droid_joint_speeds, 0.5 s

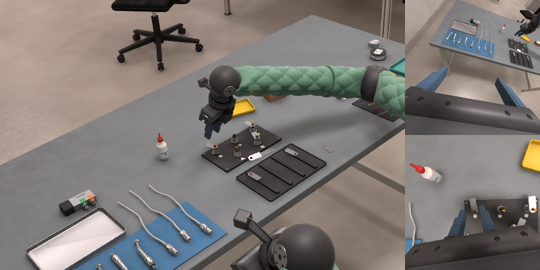R joints 36 74 -22 104 -117 98 59, 713 -675 91, 25 -23 -94, -68 -74 0, 31. L joints 81 47 -55 126 -98 71 27, 673 53 303, 43 -62 -66, -79 -61 5, 110. Torso joints 525. Camera 684 773 1077, 3 -82 -57, -99 3 -11

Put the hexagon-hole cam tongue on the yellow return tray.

[-0.02, -0.01, -0.01, -0.02, -0.01, -0.03, -0.01, 0.72, 0.00, 0.00, 0.00, 0.00, 0.00, 0.00, 0.00, 0.00, 0.000]
